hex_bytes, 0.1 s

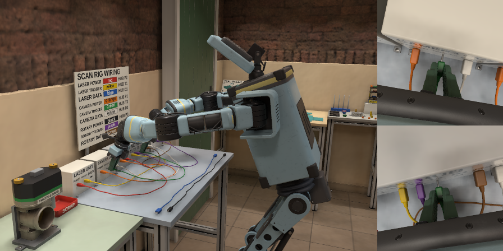R -240 574 1863, -39 91 16, 37 0 93, 12. L -348 575 1587, -39 91 16, 36 0 93, 12. Base. Camera 1454, 0 23 97, 100 -1 0

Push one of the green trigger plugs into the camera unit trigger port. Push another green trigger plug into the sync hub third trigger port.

835800815800800800FFF8317FC816800800800FFF800800800
